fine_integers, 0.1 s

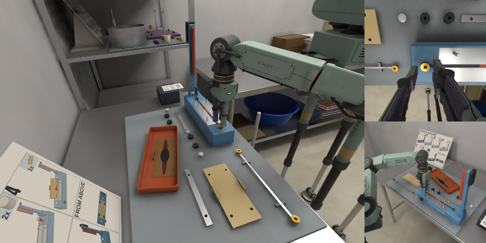R 617 116 914, 0 0 -100, 26 -96 0, 28. Base. Camera 749 674 1281, 2 -84 -55, -100 2 -6
61746,11607,91381,-31114,-4169,48,2765,0,0,0

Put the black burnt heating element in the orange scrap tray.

61776,11702,90581,-31113,-4204,53,2767,4,3,0
